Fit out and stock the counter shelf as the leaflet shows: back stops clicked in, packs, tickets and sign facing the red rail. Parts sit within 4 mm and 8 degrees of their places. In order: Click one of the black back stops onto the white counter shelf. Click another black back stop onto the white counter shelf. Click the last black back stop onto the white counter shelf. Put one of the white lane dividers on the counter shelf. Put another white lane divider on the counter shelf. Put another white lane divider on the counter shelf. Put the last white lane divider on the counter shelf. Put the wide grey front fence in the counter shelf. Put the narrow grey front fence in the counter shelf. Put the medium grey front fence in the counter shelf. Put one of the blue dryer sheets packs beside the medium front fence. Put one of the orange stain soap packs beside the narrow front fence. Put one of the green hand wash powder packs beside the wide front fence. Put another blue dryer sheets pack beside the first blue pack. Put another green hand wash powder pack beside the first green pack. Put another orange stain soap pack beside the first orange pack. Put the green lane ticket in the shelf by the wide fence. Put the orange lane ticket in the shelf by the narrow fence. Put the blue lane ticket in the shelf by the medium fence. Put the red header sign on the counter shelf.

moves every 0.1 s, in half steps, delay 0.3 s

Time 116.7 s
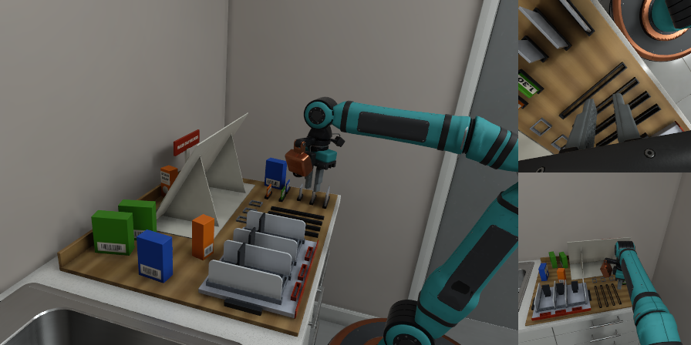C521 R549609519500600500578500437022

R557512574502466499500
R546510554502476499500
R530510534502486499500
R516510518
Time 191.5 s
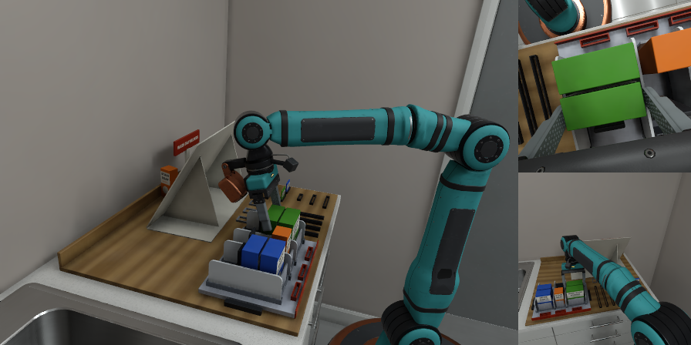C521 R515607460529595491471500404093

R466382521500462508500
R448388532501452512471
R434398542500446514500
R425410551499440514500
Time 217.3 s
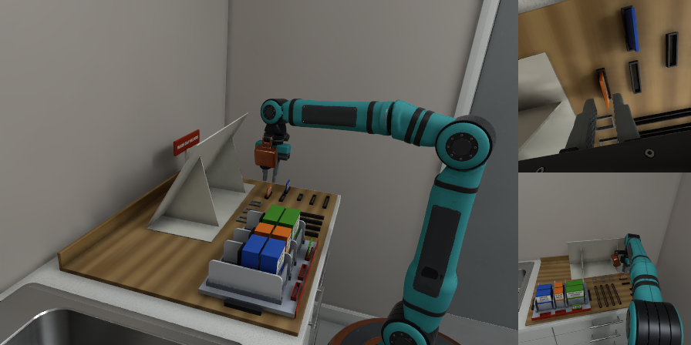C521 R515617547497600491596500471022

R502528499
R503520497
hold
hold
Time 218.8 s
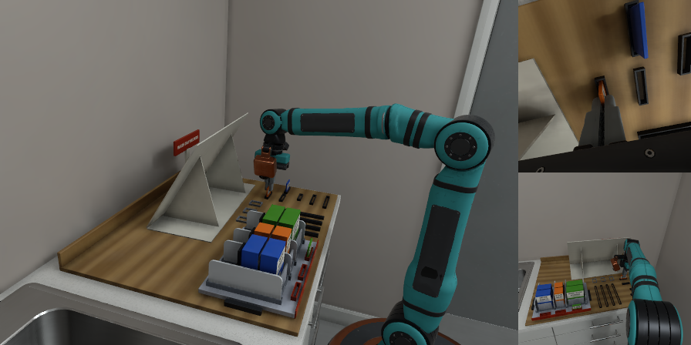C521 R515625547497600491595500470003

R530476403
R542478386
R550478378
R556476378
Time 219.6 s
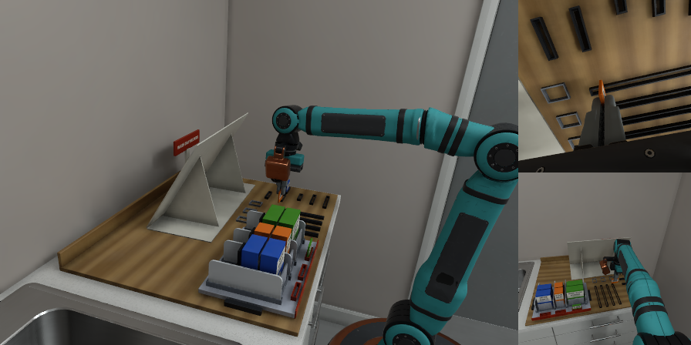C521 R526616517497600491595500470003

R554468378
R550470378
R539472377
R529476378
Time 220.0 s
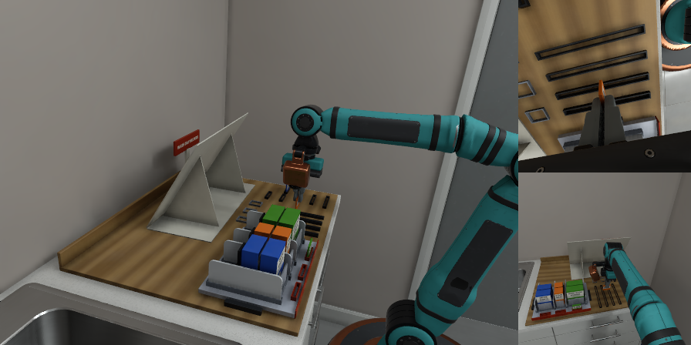C521 R537610494497600492595501470003

R514480378
R502486378
R484494375
R469502374
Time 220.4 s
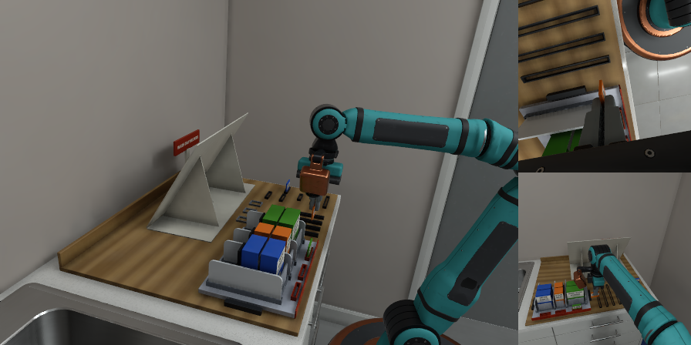C521 R544606472497600492595501470003

R459514381
R453526391
R459538416
R467546441
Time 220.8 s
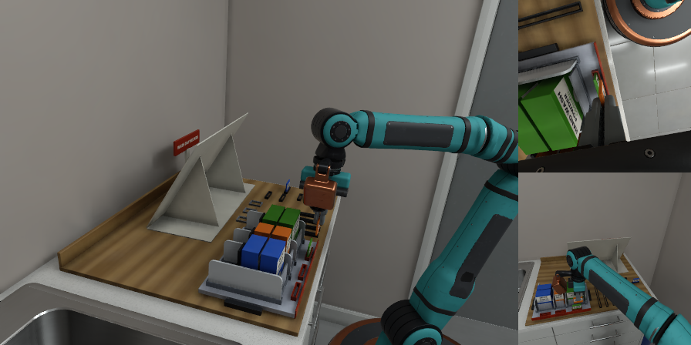C521 R539606446497600492595500470003

R482542468
R491532484
R498518494
hold
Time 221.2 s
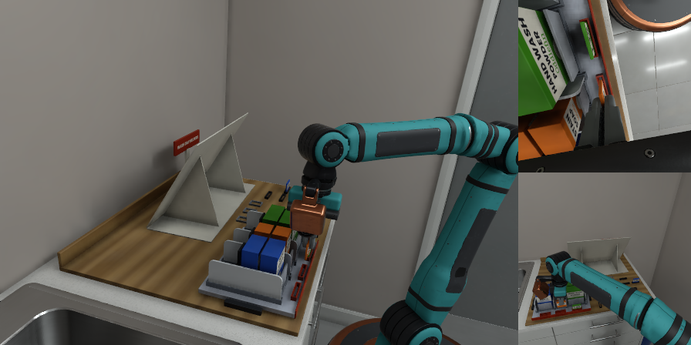C521 R533613434497600491595500470003

hold
hold
hold
hold
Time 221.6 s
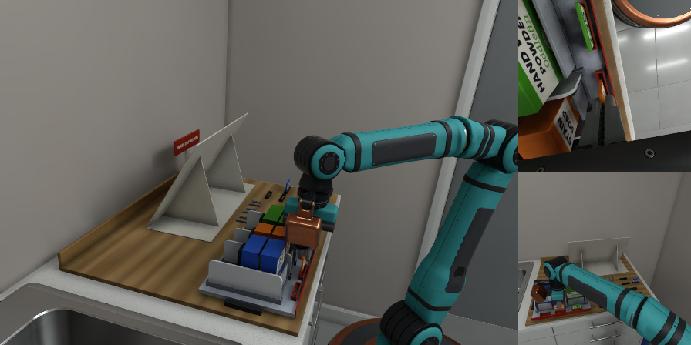C521 R532616433497600491595500470003

R501498504
hold
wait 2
R503506501
R503514501500498500500
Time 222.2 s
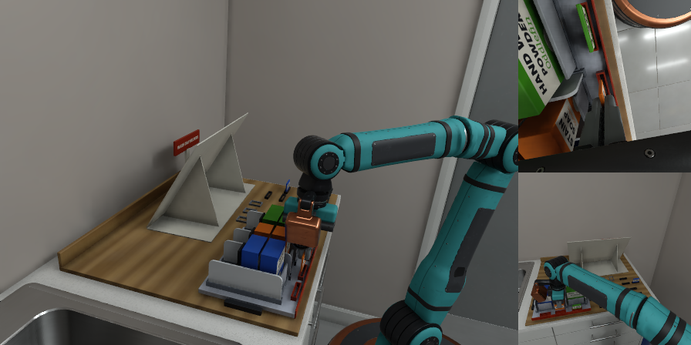C521 R532616433497600491595500470003

R503520501
R503522501
R502518501
R502514501
hold
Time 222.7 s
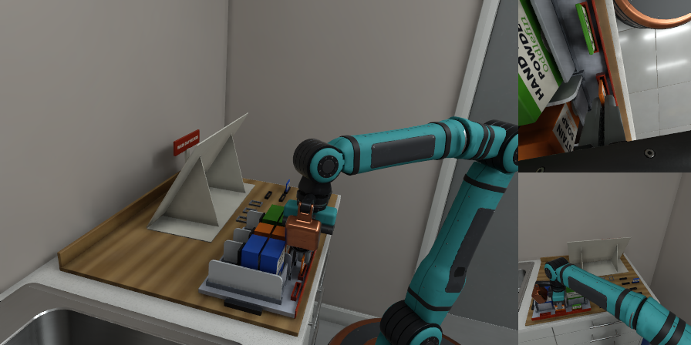C521 R532619433497600491596500471003

hold
hold
R502498499500500500512
hold
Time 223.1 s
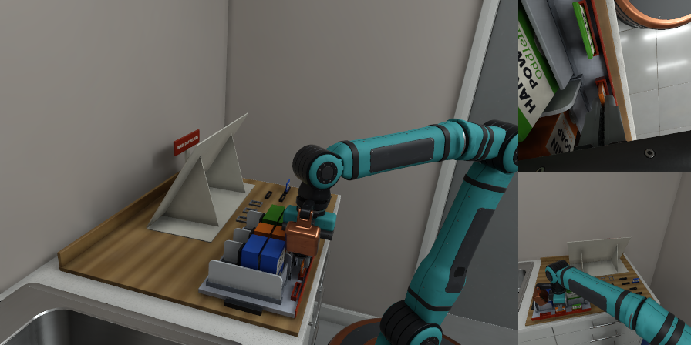C521 R532621434497600491596500471003

hold
hold
R502490499
R502476499
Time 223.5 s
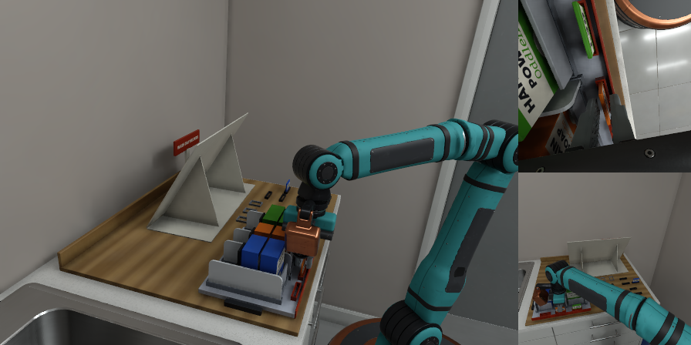C521 R532621433497600491596500471015

R505448503
R509418508
R520408525
R536422550
R545454580500500500507
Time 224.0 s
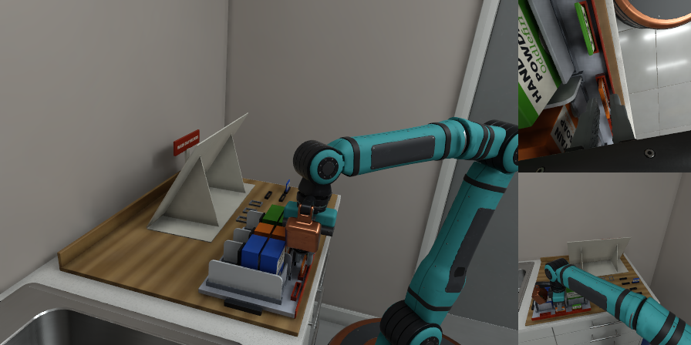C521 R533616434497600491596500471015

R546486605502500499500
R538510620
R526518628504500499500
R513518632
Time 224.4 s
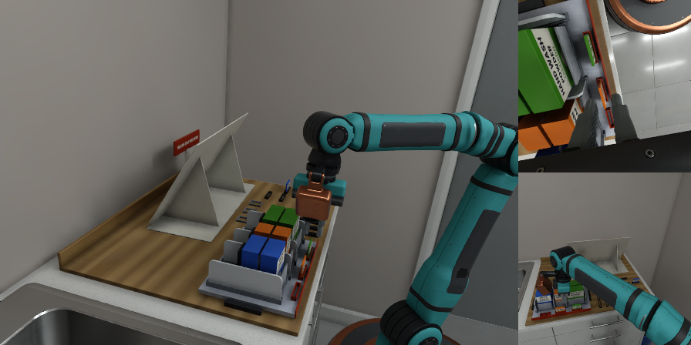C521 R539603444497599490596500471022

R502514631506500498500
R494512631
R488508633506500498500
R484506636506500498500
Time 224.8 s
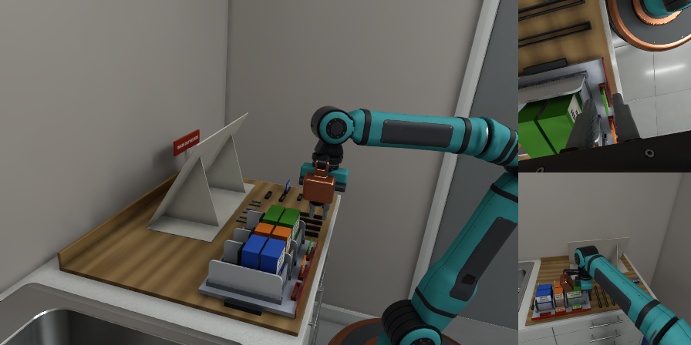C521 R543606468497600491596500471022

R483504637508500498500
R481504637
R478504636506502500500
R478506636506502500500
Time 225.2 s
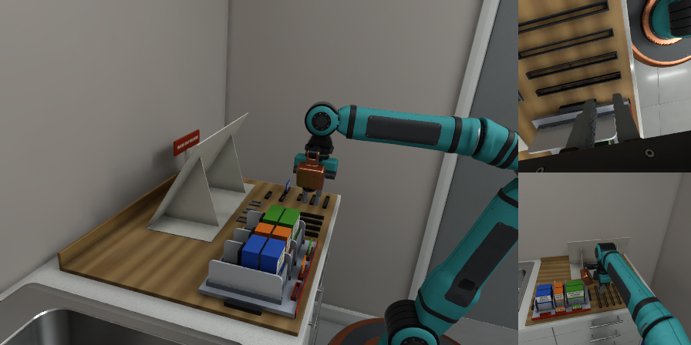C521 R541607493498600493596500471022

R481510636508500498500
R482512638
R483514637506500498500
R486516634
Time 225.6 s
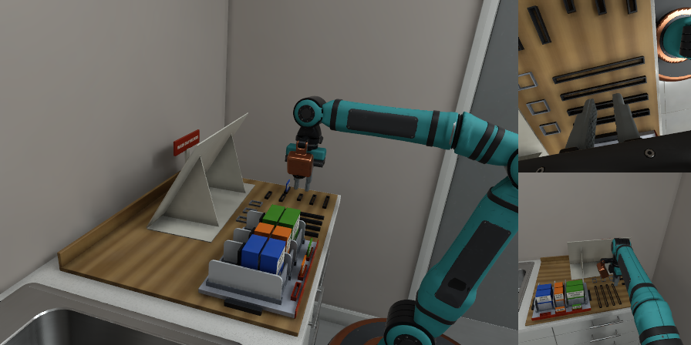C521 R536608521499600496596500471022

R490520624
R492522609504500499500
R494524590
R495524566
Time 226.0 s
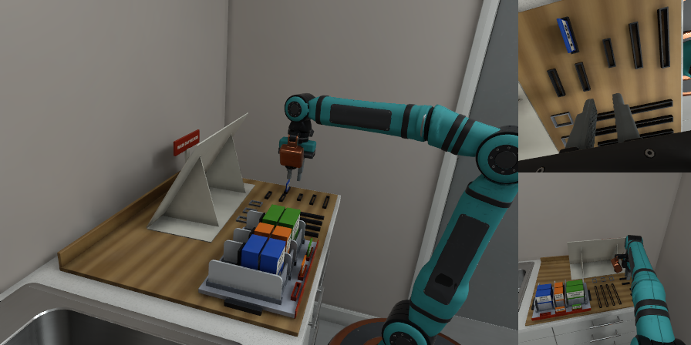C521 R533611546500600498596500471022

R498522540
R500516519
hold
hold
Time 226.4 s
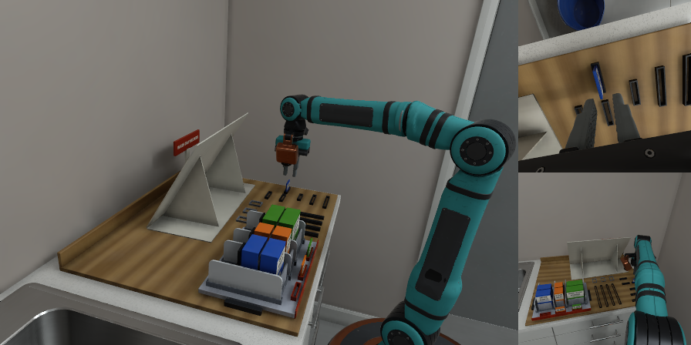C521 R532615559500600499596499471022

hold
hold
hold
R501498498
R503498495
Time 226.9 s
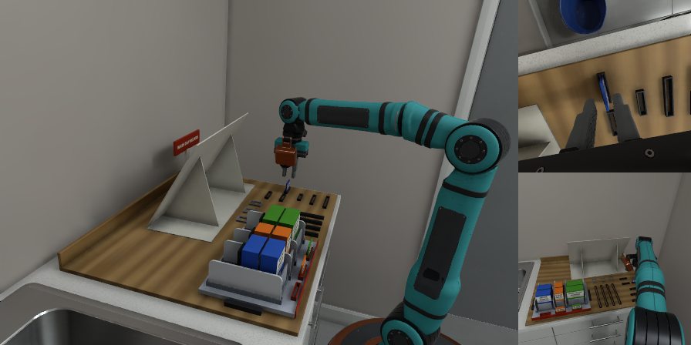C521 R532617560500600499596500471022

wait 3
R499508498
R499518498502500501500
R499530498
R503534497
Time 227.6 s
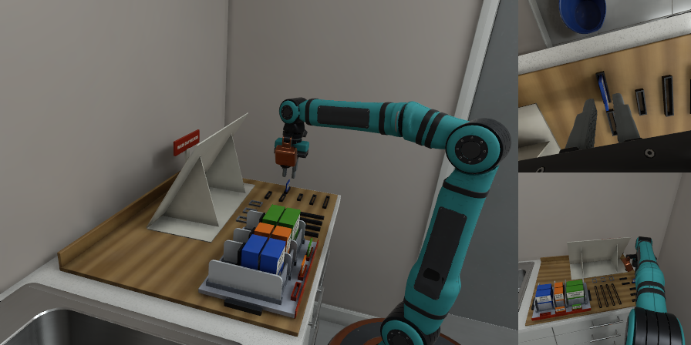C521 R532617560500600500596500471022

R501530498
R501518498
R502508499
hold
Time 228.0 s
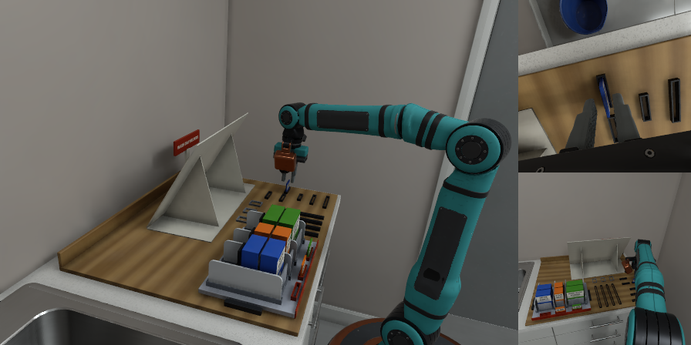C521 R532623560500600501596500471022

hold
R501496498500500500478
hold
hold
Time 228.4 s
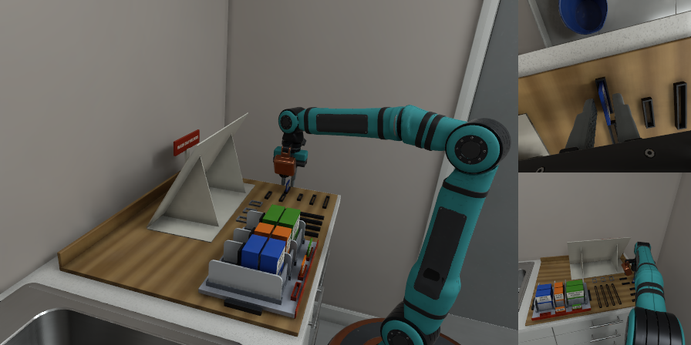C521 R532625560500600501596500471022

hold
hold
hold
R503484497
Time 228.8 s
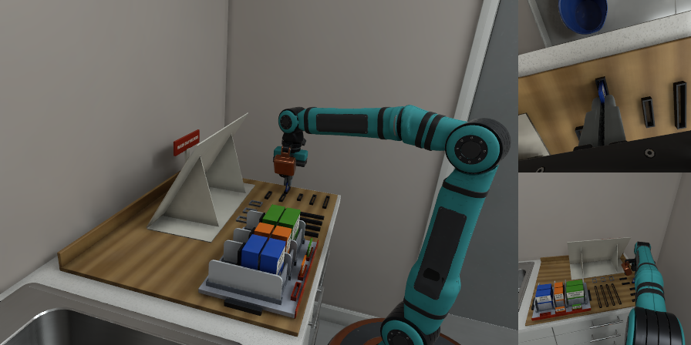C521 R532625560500600500596500471003

R506470494
R523458472
R539454444
R550452411
R550456391
R542464378
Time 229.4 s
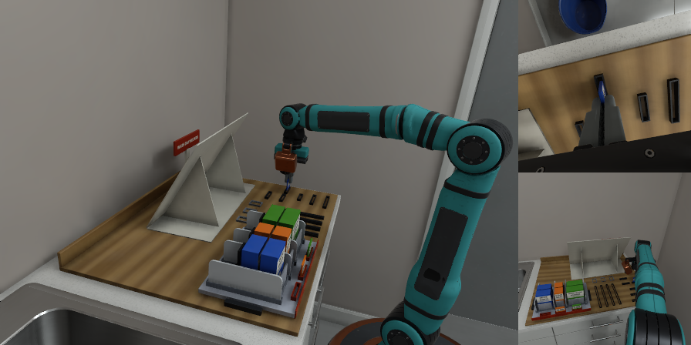C521 R535619555500600501596500471003

R532468373
R522474368
R517478365
R511484365
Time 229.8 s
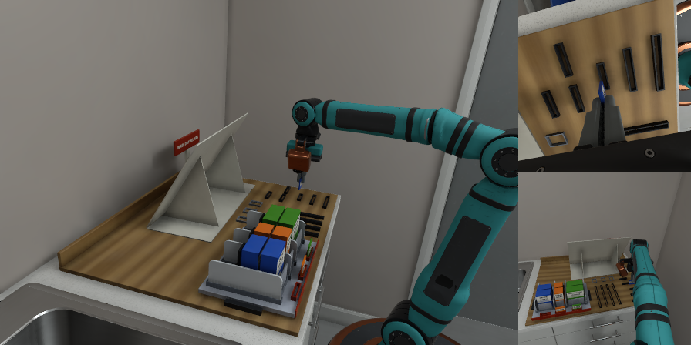C521 R543612537500600501596501471003

R507486366
R501488368
R499490368
R496492371
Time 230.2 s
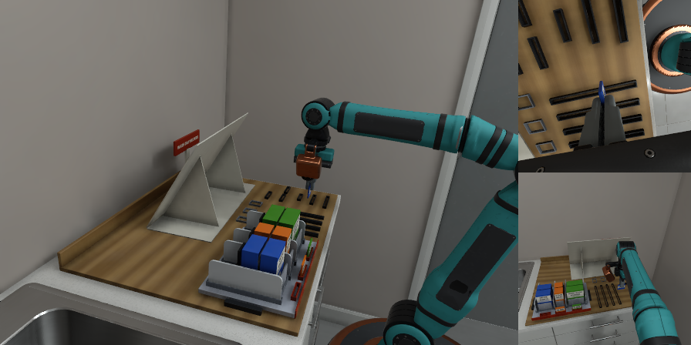C521 R545609512500600502596500471003

R495492374
R492492377
R489494376
R484496373
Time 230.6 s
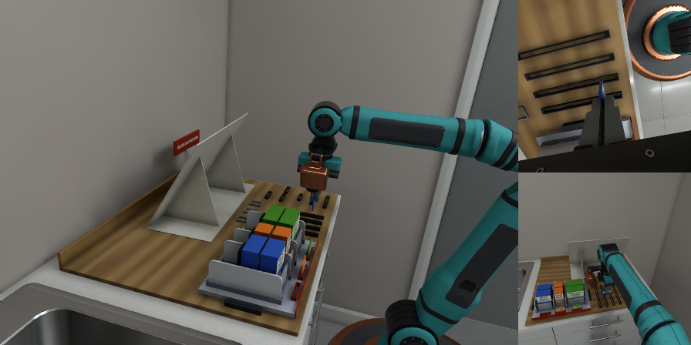C521 R545607484500600502596501471003

R483496369
R478498367
R475498365
R469500365
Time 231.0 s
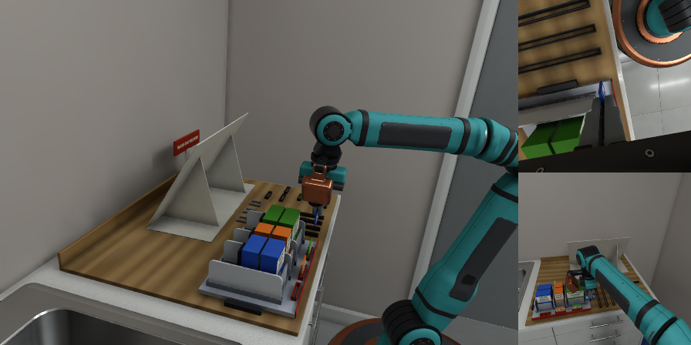C521 R543606464500600502596501471003

R463502367
R457508373
R454516382
R456526405
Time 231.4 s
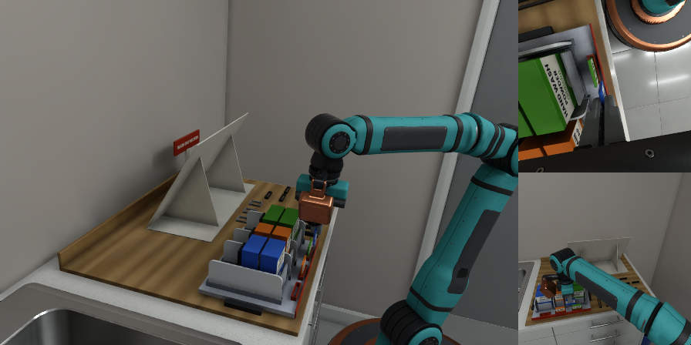C521 R537606436500600501596501471003

R462536432
R475540460
R488534481
R496522495
